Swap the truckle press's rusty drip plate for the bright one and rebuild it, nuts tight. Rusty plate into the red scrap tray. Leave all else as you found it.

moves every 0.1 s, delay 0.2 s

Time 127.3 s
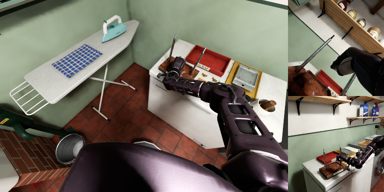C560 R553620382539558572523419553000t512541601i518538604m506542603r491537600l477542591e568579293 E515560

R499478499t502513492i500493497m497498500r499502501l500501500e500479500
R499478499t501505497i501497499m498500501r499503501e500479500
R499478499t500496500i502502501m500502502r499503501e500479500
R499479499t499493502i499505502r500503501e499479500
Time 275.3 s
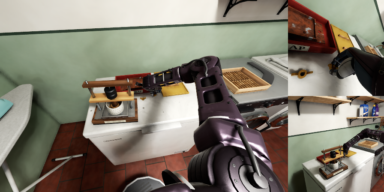C546 R516631380500600500553500585011t513526605i520550605m506549606r492536548l482535543e553551329 E470546

R488472508500491500500
R482462511500487500500
R476455510500484500500e499479499
R471452506501483500500e497478499
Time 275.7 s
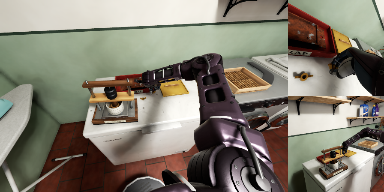C546 R512624382500600500546500589010t513527605i520550605m505549606r492536547l481535543e553549329 E470546

R468453499501482500500e497477498
R466455494500482500500e495479498
R465457490500482500500e494480498
R464459486500483500500e492481498
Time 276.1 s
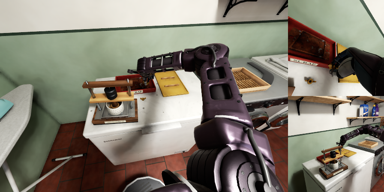C546 R501606384501600500524500597010t513527605i520550605m505549606r492536547l481535543e552541329 E470546

R462462482500483500500e491482498
R461463480500482500500e489483498
R460466478500482500500e487483498
R460468476500482500500
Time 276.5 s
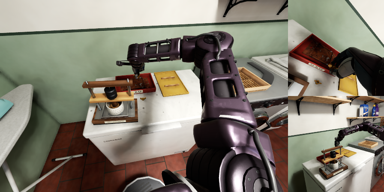C546 R486590379501600500500500600010t513527605i520550605m505549606r492536547l481535543e548533328 E470546

R459470474500482501500
R458471473500482501500
R458473472500482500500
R457476471500482500500e477486497
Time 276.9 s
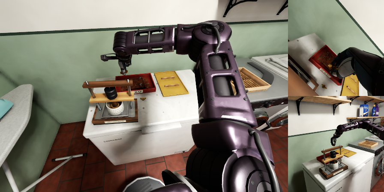C546 R470578369500600500475500597010t513527605i520550605m505549606r492536547l481535543e543527328 E470546

R456480470500482500500t499509497m500495497e475488497
R455483470500482500500e472491497
R454489470500482500500e471496497
R455496472500482500500e470499497
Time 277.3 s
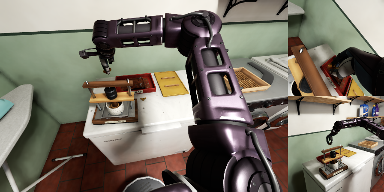C546 R453569358501600501451500587010t513527605i520550605m505549605r492536547l481535543e533522326 E470546

R460502476500484500500
R470505482500488500500
R482505489500493501500
R493502495
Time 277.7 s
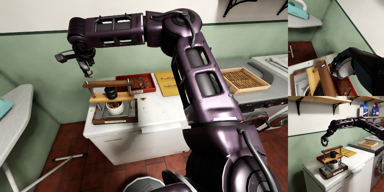C546 R437568348501600501432500574010t512527604i520550605m505549605r492536547l481535543e521521325 E470546

hold
hold
hold
R499500498
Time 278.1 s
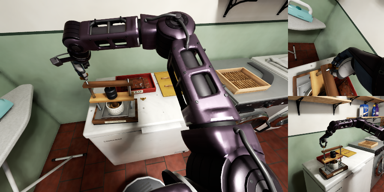C546 R433569347500600501429500571010t512527604i520550605m505549605r492536547l481535543e518522325 E470546

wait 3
R499503499499500500500
R499507499
R499509499
R499508498
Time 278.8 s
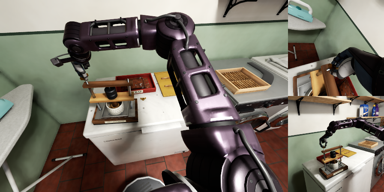C546 R433570347500600500429500571010t512527604i520550605m505549605r492536547l481535543e518523326 E470546

Rt501509498i499495498
hold
hold
hold
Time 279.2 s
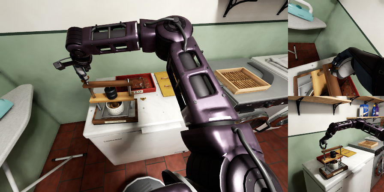C546 R433572347500600500430500571010t513527604i520550605m505549605r492536547l481535543e518524326 E470546

hold
R500503498t502519493i498491497m500490496r500500501l501500501
R500507498t502520492m500490495
Rt501507498i499497499m500497499r500499500l500500501
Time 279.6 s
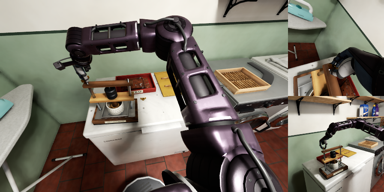C546 R433572347500600500429500571010t513526605i520550605m505549605r492536547l481535543e518524326 E470546

R499502498t500498501i500501500m499501500r500500499l499500499
Rt500496500i500503500m499503500
Rt500494500i500505500m500505500l500500499
Rt500487500i500513500m500514500r500498502l500500502
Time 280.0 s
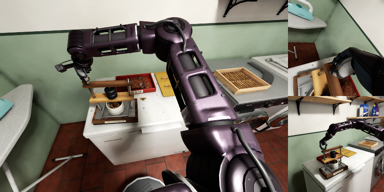C546 R433574347500600500429500571012t513526605i520551605m505550605r492536548l481535543e518525326 E470546

Rt500491500i500511500m501514500r500498505l501499504
Rm501509500r500500504l501499503
Ri500502500m501502500r500500503l501499504
Rm500499500r500500502l501499503
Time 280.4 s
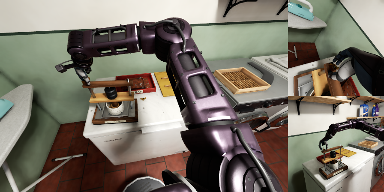C546 R433575347500600500429500571035t513516605i520562605m505563605r492534550l481534546e517525326 E470546

R499499499t500496500i500504500m500503500l500499503
R496498502t500496500r500500502
R492497504l500500501
R488498501r500500502
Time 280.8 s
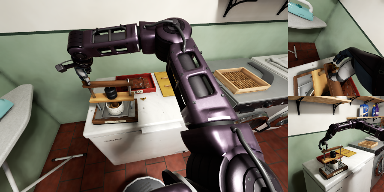C546 R433574347500600500429500571039t513514605i520565605m505565605r492534553l482533549e517525326 E470546

R486499496
R485500496
R486500500
R488500505
